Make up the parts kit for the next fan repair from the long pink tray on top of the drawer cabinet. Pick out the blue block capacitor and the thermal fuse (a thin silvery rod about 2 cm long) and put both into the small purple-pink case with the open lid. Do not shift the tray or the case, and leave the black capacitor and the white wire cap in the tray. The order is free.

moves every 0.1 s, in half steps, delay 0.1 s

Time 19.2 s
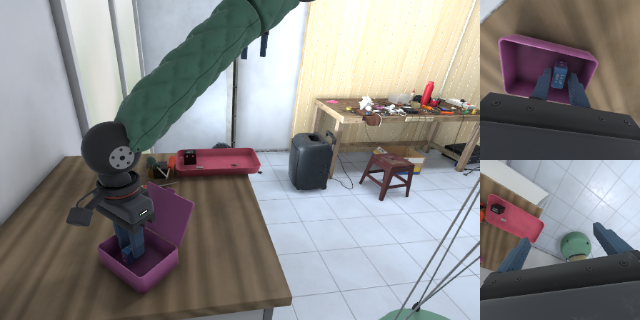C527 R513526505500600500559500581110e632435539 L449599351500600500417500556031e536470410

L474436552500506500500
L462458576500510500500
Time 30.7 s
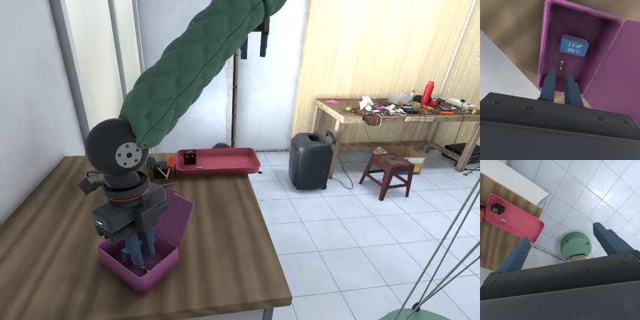C527 R513526505500600500559500581110e632435539 L459595342507600495556500583015e534464408

L497400490500500500534
L493414485
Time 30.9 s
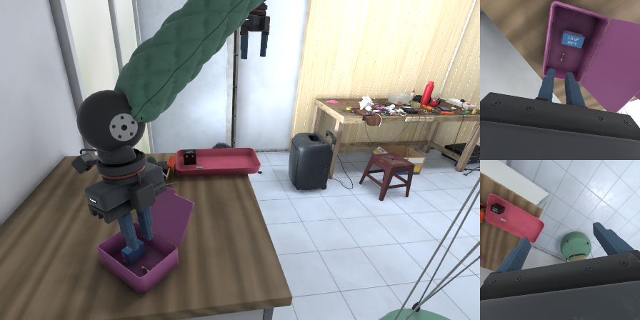C527 R513526505500600500559500581110e632435539 L458584341507600495556500583030e535457409

L490428483
L493452487
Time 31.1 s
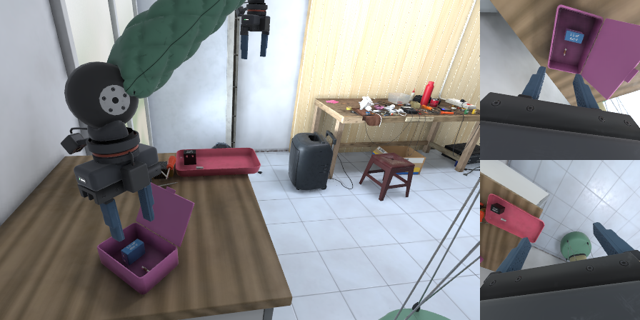C527 R513526505500600500559500581110e632435539 L457576339507600495556500583049e535451410

L497466492
L500480496
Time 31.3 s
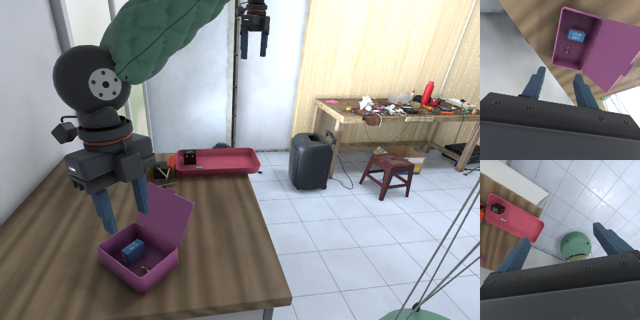C527 R513526505500600500559500581110e632435539 L456572338507600495556500583049e535448409

hold
hold
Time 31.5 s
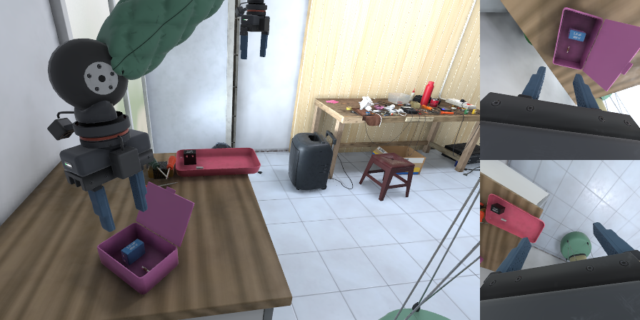C527 R513526505500600500559500581110e632435539 L456570338507600495556500583049e535447409

L504496500
L504496500
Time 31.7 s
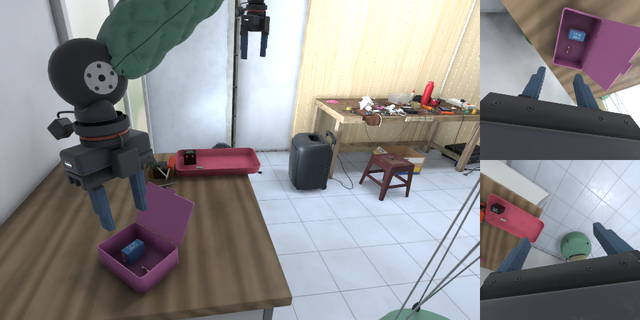C527 R513526505500600500559500581110e632435539 L456570338507600495556500583049e535447409

hold
hold
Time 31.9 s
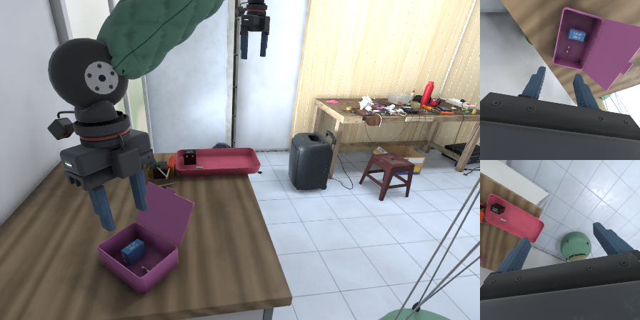C527 R513526505500600500559500581110e632435539 L456570338507600495556500583049e535447409

hold
hold
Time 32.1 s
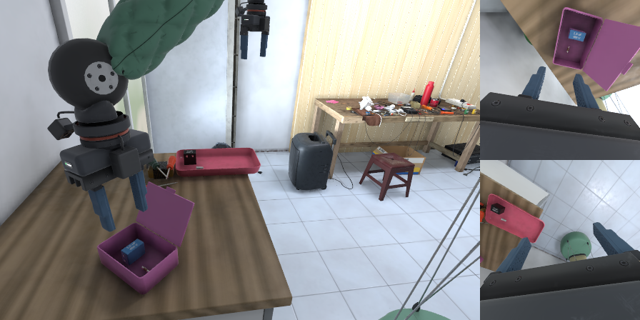C527 R513526505500600500559500581110e632435539 L456570338507600495556500583049e535447409

hold
hold
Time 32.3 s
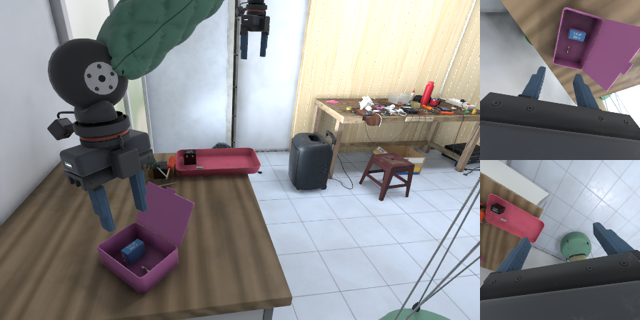C527 R513526505500600500559500581110e632435539 L456570338507600495556500583049e535447409

done
